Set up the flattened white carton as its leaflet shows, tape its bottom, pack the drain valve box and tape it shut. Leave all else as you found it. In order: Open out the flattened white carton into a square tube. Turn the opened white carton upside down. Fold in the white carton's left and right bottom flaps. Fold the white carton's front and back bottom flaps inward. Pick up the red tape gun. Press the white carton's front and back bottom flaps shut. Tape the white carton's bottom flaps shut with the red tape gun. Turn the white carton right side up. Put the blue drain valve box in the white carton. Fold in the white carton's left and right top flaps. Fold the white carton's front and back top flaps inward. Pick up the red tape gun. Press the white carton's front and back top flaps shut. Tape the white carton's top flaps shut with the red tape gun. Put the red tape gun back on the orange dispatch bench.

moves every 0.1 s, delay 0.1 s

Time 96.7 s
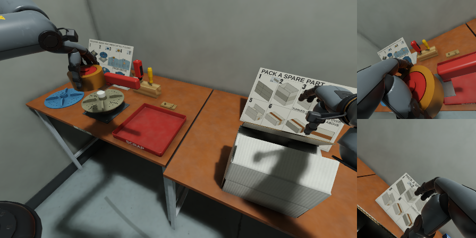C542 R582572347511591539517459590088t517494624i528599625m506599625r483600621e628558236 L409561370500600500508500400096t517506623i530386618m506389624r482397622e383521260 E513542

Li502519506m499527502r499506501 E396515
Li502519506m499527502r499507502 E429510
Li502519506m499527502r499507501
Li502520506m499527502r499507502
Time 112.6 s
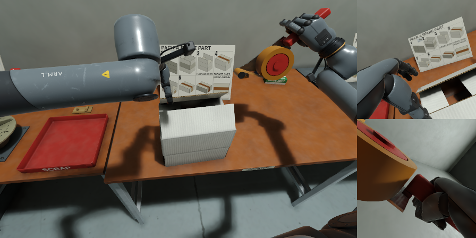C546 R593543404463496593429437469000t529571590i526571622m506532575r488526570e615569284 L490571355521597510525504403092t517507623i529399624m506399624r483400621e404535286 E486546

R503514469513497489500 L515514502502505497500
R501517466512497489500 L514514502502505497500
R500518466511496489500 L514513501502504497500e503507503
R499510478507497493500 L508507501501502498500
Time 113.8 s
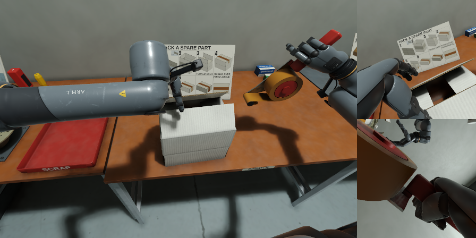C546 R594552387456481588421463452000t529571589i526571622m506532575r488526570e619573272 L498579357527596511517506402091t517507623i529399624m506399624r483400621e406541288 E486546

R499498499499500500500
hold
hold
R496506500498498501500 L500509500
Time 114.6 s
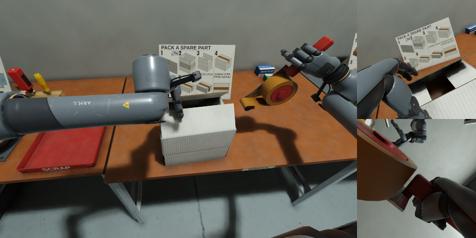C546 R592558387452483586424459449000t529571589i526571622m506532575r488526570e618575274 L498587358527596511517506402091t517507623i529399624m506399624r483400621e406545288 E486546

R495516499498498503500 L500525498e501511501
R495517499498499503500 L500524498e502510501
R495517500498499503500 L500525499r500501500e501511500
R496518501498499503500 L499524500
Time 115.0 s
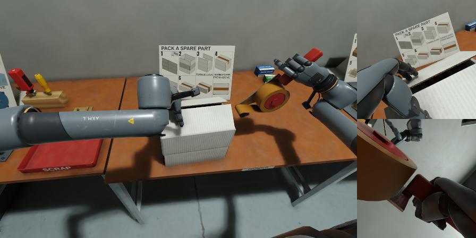C545 R590566387450482585427455448000t529571589i526571622m506532575r488526570e616579275 L498597358527596512517507402093t517508623i529399624m506399624r482398621e407550289 E486546

R497518502498500503500 L499522500
R497517502498500503500 L499521500t498499500r500502500
R496517501498500503500 L499520500
R497511501499500502500 L499518499
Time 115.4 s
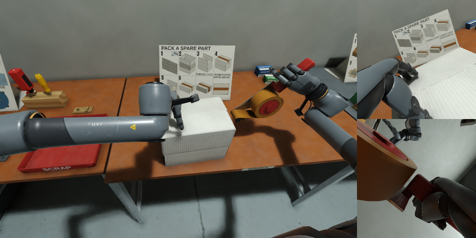C545 R588574387450481585430451448000t529571589i526571622m506532575r488526570e613583276 L498601358527596512517507402091t518507623i529399624m506399624r483400620e407552290 E486546

R499503502499500501500 Lr500500501
hold
Lt497499500r500500501
L499516500r500499501
hold
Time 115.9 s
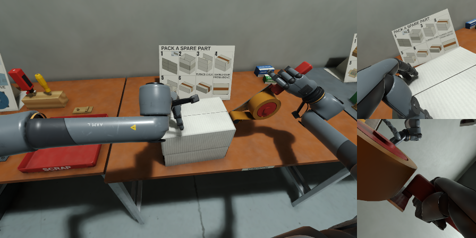C545 R588575387451481585430450448000t529571589i526571622m506532575r488526570e612585276 L498601359526596512517507402091t518507623i529399624m506399624r483400621e407553290 E486546

R500501503
R500502505 Lt496499500
R500502506
L499516500499500499500
Lt496500499r500499501
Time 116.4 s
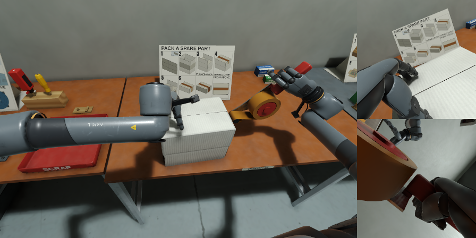C545 R588576388451481585430450448000t529571589i526571622m506532575r488526570e612585277 L498601359526596512517508402091t518507624i529399624m506399624r483400621e407553290 E486546

L499516500t496499499
hold
R495500501 Lt496497500r500499500
R488500499 Lt496496501
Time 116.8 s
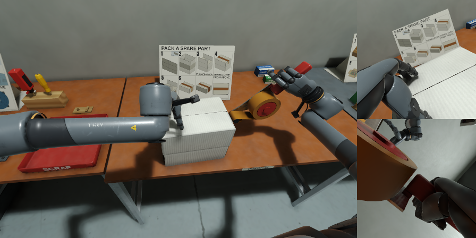C545 R588575388451481585430450448000t529571589i526571622m506532575r488526570e612585278 L498601358526596512518508402091t517506623i529399624m506399624r483399622e407553290 E486546

R484499498
R484496499
R484494500
R483493501 Lr500501500
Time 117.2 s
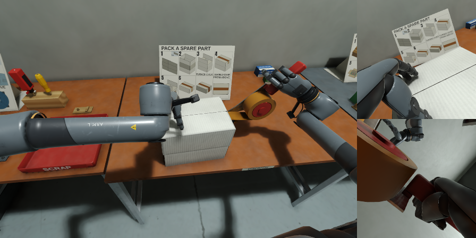C545 R582574386451481585430450448000t529571589i526571622m506532575r488526571e613586274 L498601358527596512518507402090t517505624i529399624m506399624r482398621e407553290 E486546

R486494501
Ri499485495
R495500502
Ri499485495 Lr500502501
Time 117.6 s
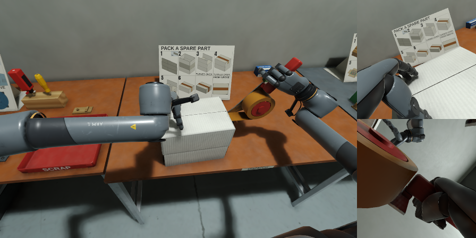C545 R578572385450482585429453448000t529571589i526569620m506532575r488527571e613585273 L498601358527596511518507402090t517505623i529399624m506399624r482398621e407553290 E486546

Ri499485495
R494499502i499485495
R491498502i499485495
R491498502 Lr500502501
R493499502
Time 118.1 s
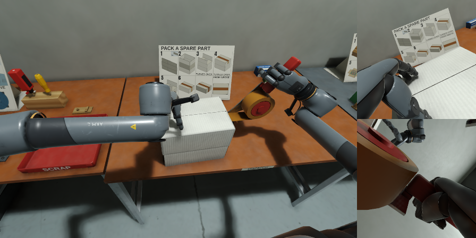C545 R576572385449482584429453447000t529571588i526567619m506532575r488528571e613585273 L498601358526596511518507402090t517505623i529399624m506399624r482398621e407553290 E486546

Lt497496500r500503501
hold
hold
R495496503
R495490503
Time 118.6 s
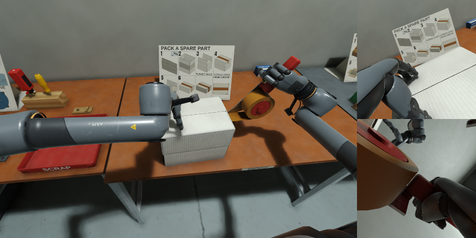C545 R576571385449482584429454447000t529571588i526567619m506532575r488528571e614585273 L498601358526596512518507402090t517506623i529399624m506399624r483399621e407553290 E486546

R496485502
R495484502499501504500 Lr500504502
R494484502499501503500
R493483503499501502500
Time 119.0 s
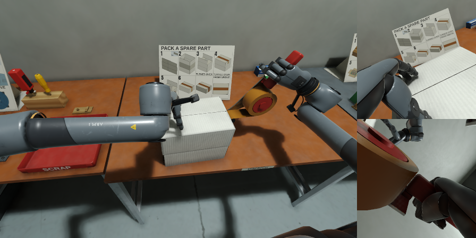C545 R576566385449483584428455447000t529571588i526567619m506532575r488528571e615583273 L498601358526596512518507402090t517506623i529399624m506399624r482398621e407553290 E486546

R491480502499501499500
R487478501499501496500 Lt498496501
R482477500500501492500
R476478500501501489500 Lr500505501
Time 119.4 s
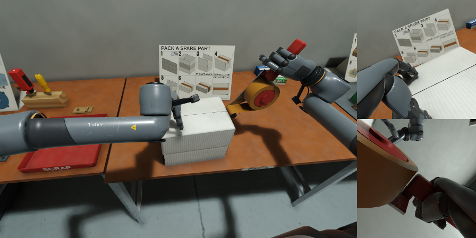C545 R573558385448486584425461447000t529571588i526567619m506532575r488527570e617577272 L498601358526596512518507402090t517505623i529399624m506399624r483399621e407553290 E486546

R471482499501501487500
R465489497501500484500 Lr500505500
R458496496502500482500e506472502
R452500496502500481500
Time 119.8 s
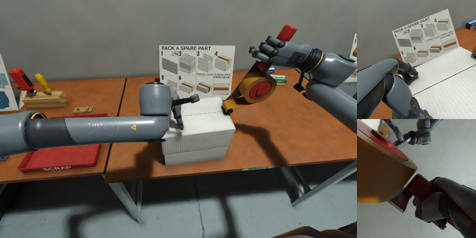C545 R560551383446494584418480446000t529572588i526567619m506532575r488527570e620568272 L498601359527596512517507402090t518506623i529399624m506399624r483399621e407553290 E486546

R449501495502500482500 Lt497496500
R449500495501500483500
R451502495501500485500
R455503496501500487500 Lt496496501
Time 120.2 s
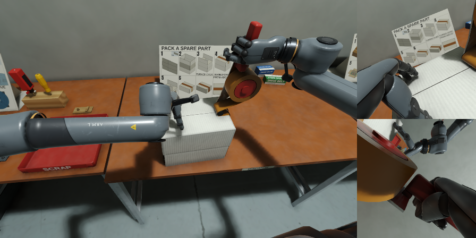C545 R539550380446505584416504446000t529572588i526568619m506532575r488526569e621556276 L498601359527596512517507402091t518506623i529399624m506399624r483399620e407553290 E486546

R462504497500500491500
R469503499500499495500 Lr500505502
R480503500
R492503502500500499500
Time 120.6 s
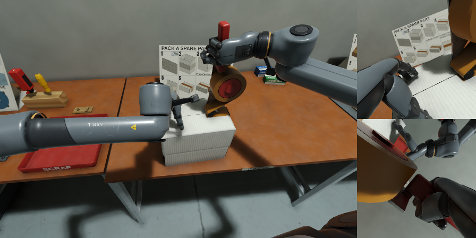C545 R522550377447511584417517446000t529572588i526568619m506532575r488526569e619548282 L498601359527596512517507402091t518506623i529399624m506399624r483399621e407553290 E486546

hold
Lt495495500
Lt495495501i500502500m500502500r501506501
L499505499t495494501
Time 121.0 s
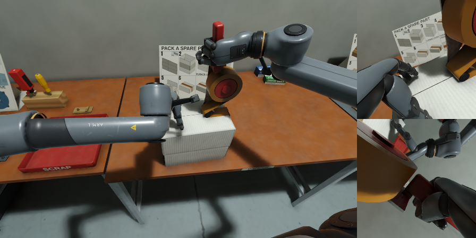C545 R520550376447511584418517446000t529572588i526568619m506532575r488526569e619547283 L498601359527596512518508402091t517506623i529399624m506399624r483400621e407553290 E486546

L500487497501502500500
L502480493505505501500
L504484486510509501500t502502500r500499500e490492494
L506495480512511502500t504504499r500496499e490499493
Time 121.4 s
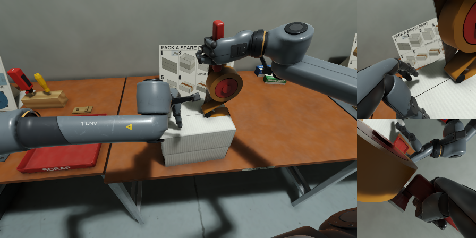C546 R520550376447512584418517446000t529572588i526568619m506532575r488526569e619547282 L499596355526595515512512402083t513501624i528401625m506401624r483405622e406551288 E486546

L506499479513511503500t504504499
L506501480513511503500
L506502480512511502500t501502500
L506501480512512502500t500501500
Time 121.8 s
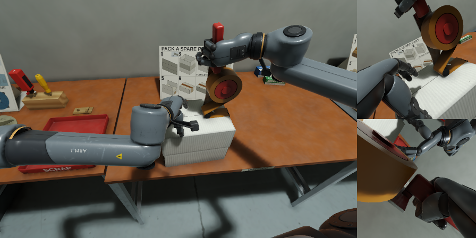C545 R520551376447511584418517446000t529572588i526568619m506532575r488526569e619548282 L502596347525592529495532405087t517505623i528401624m506401624r483401621e401553285 E486546

L505502480512511503500
L506501480512511503500e493504494
L506501481512511503500
L506501481512511503500
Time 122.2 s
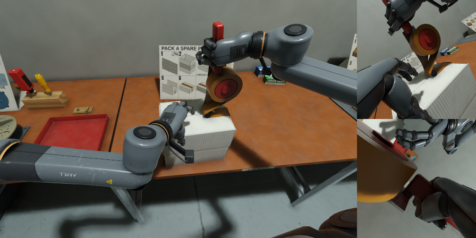C545 R520550376447511584418517446000t529572588i526568619m506532575r488526569e619547282 L504595338527587542477548415088t517506624i528401624m506401624r483401621e398556282 E486546

L506502480512512502500
L509509485510510502500
L514519493508508502500
L518530502505505501500e514522507
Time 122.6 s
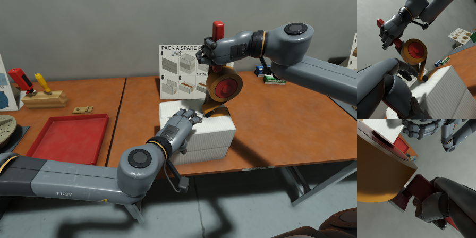C545 R520550376447511584418517446000t529572588i526568619m506532575r488526569e619547282 L508598331531580551462560429088t517506623i528401624m506401624r483401621e396560279 E486546

L518540507e518525508
L512536507e515523504
L505524503e507515500
L500512500
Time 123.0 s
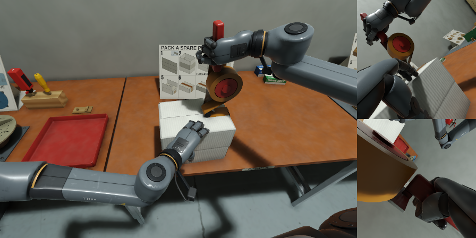C545 R520550376447511584418517446000t529572588i526568619m506532575r488526569e618547282 L514612333532578553460562433089t517506623i528400624m506399624r483401621e402570281 E486546

hold
Li500504501m500505501
hold
L500507502i499505502m500506502
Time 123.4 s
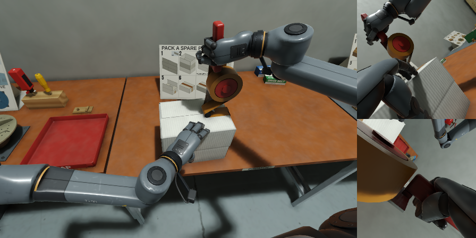C545 R520550376447511584418517446000t529572588i526568619m506532575r488526569e619547282 L514612333532577555460563434092t517506624i529398624m506397623r483399621e402572281 E486546

R493502501 Li499506502m500507502r500503501
R481503500 Li499507502m500508502
R472503499 Lm500509502r500504501
R468503499 Li499507502
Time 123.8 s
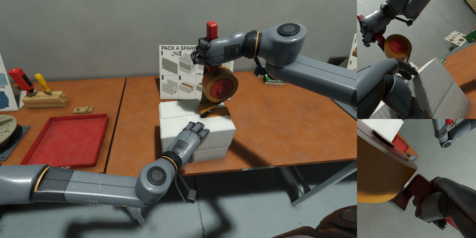C545 R514550376447511584418518446000t529572588i526568619m506532575r488526569e618547285 L514612333532577555460564434091t517506624i529399624m506397624r483400621e402572281 E486546

R466503498 Li499507502m500509501r500503500
R466503497 Li499507502m500510501r500503500
R466503496 Li499508501
R466502496 Lm500510501
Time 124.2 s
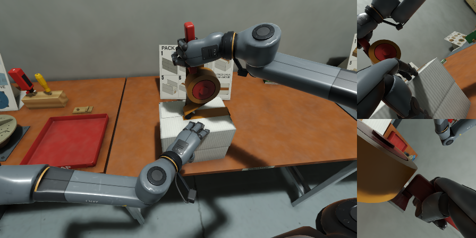C545 R500550374447511584418518446000t529572588i526568619m506532575r488526569e613547293 L515612333533577555460564434090t517506624i528400625m506398625r483401621e402572281 E486546

R465502497 Lm500510501
R465502497 Lm500511501
R467502497
R470502497
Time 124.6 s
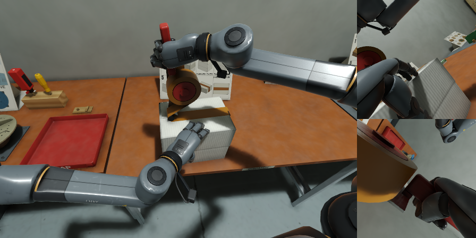C545 R485550371448511584417518446000t529572588i526568619m506532575r488526569e606545302 L515612333533577555460564434089t517506623i528400624m506399624r483401621e402572281 E486546

R469503496500500497500 Li499508502m500511501
R465503495501499492500e471466519
R462504495502499488500e465458518 Lm500512501r500501500
R465505496502500486500e462453513
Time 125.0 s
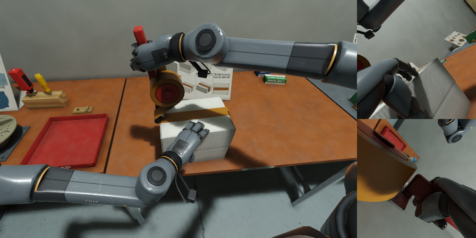C545 R470552369448515584420525446000t529572588i526568619m506532575r488526569e597535310 L515612333533577555460564434089t517506623i528401625m506399624r483402621e402572281 E486546

R470506497502500485500e460453508
R472508496502500484500e457457505
R472509495502501483500e454463503 Li499508501
R471509496501501482500 Lm500512501r500500501
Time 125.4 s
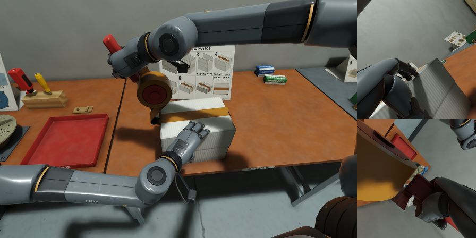C545 R457556367452522585427544448000t529572588i526568619m506532575r488526569e580516314 L515612333533577555460564434089t517506623i528401625m506400624r483402621e402572281 E486546

R471509496501500482500
R471510495501500483500
R472512495501501483500 Lm500513500
R474516495502500482500 Lr500500499
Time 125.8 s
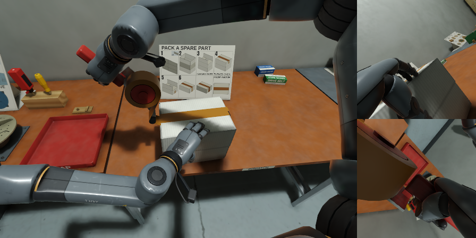C545 R445561365459530586441563450000t529572588i526568619m506532575r488526569e560507315 L515612333533577555460564434089t517506623i528401625m506400624r483401622e402572281 E486546

R477521496502500482500
R480524497501500482500 Lr500499499
R480524497502500482500 Li499507501m500513501
R480524496502500482500
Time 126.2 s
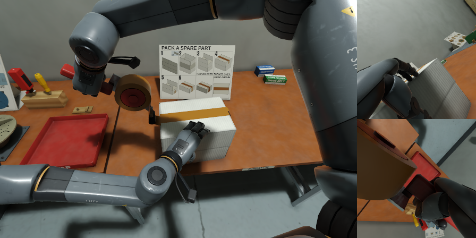C545 R435571363467536587459578452000t529572588i526568619m506532575r488526569e540506314 L515612333533577555460564435088t517506623i528402625m506400624r483401621e403572281 E486546

R480524496502501482500
R484526497502501483500
R488527498501500484500 Li499506502
R491527499501500484500
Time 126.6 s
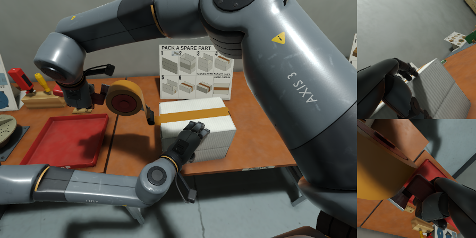C545 R427582362477539589479587456000t529572588i526568619m506532575r488526569e521512311 L515612333533577555460564435089t517506623i528401624m506400624r483401621e403572281 E486546

R492525499502500485500
R495515499501500490500 Lm500514501
R500505500
Li499507501
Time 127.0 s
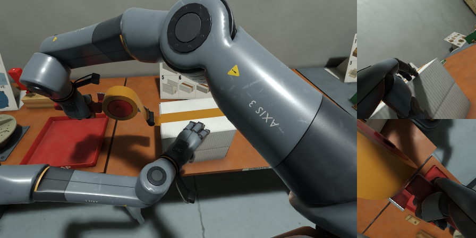C545 R424591362484540590494591458000t529572588i526568619m506532575r488526569e509520308 L515612333533577555460564435089t517506623i528401625m506400624r483401621e403572281 E486546

R502500501500500498500
hold
Lm500514501
R501499501499500498500
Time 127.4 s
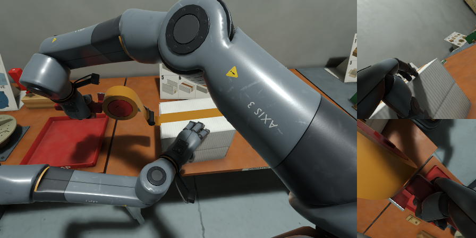C545 R424591362484540590494591459000t529572588i526568619m506532575r488526569e508520308 L515612333533577555460564435089t517506623i528401625m506400625r483401621e402572281 E486546

hold
R504504501498499498500
R509511501496499497500
R512511502496499497500
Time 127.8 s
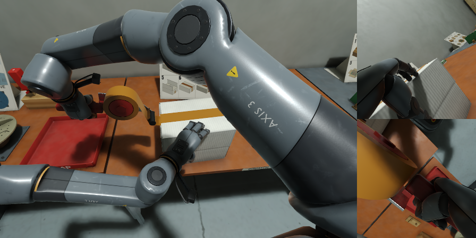C545 R425592362484542589496590457000t529572588i526568619m506532575r488526569e508521308 L515612333533577555460564435089t517506623i528401625m506400625r483401621e403572281 E486546

R511504503
R509498502
R508494501
R508493502 Lm500515500
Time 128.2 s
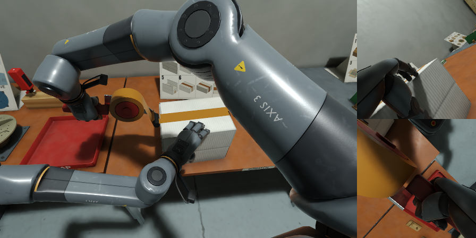C545 R429594362483544588496589455000t530572588i526568619m506532574r488526568e512520310 L515612333533577555460564435089t517506623i528401625m506400625r483401621e403572281 E486546

hold
R505501502
R504506502
R504509502 Li499506500
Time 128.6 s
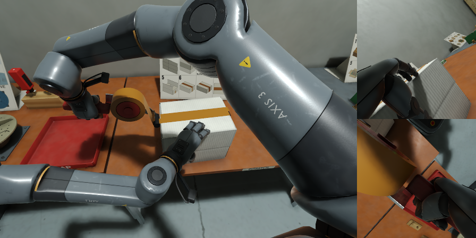C545 R430593362484544588495589455000t530573588i526569619m506532574r488525568e513519310 L515612333533577555460564435089t517506623i528401625m506400624r483401621e403572281 E486546

R504511502
R504512502
R504513501 Li499505501
R504512501
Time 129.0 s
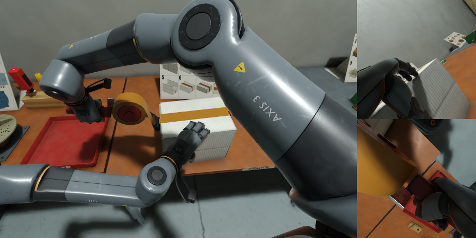C545 R430597362484544588495589455000t530573588i526569619m506532574r488525568e512521311 L515612333533577555460564435088t517506623i528402624m506400624r483401621e403572281 E486546

R504511501
R504504502499498500500 Li499505502
R505493502499498505500 Lm500516501
R506484502498499510500
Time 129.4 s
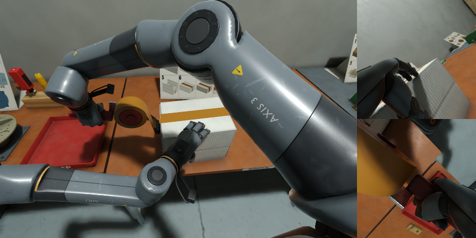C545 R430600362482544588493589454000t530573588i526569619m506532574r488525568e512523312 L515612333533577555460564435089t517506623i528401625m506400624r483401621e403572281 E486546

R505481502498499512500
R506481502497499512500
R510483503497499511500e528485505
R513483503498499511500
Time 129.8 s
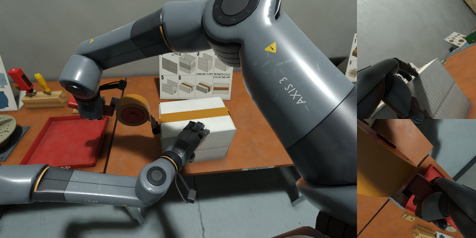C545 R432593363473542587476584452000t530573588i526569619m506532574r488525568e523517315 L515612333533577555460564435088t517506623i528402625m506400625r483401621e402572281 E486546

R514483503497500511500 Li500504501
R514482503497500511500 Lm500516500
R514483503497500511500
R518483504497500512500
